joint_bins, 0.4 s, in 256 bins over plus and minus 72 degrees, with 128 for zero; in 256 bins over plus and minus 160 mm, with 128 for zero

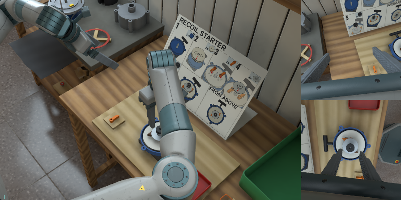R joints 92 14 -81 84 -89 99 154, 643 -10 156, 0 0 -100, -99 -10 0, 50. L joints 86 53 -61 132 -112 103 74, 585 271 252, 59 3 -80, 6 -100 0, 128. Torso joints 626. Base. Camera 265 -604 1089, 32 56 -76, 87 -50 0

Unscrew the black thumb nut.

125 129 126 128 126 126 141 83 128 128 128 128 128 128 128 255 128 128 128 128
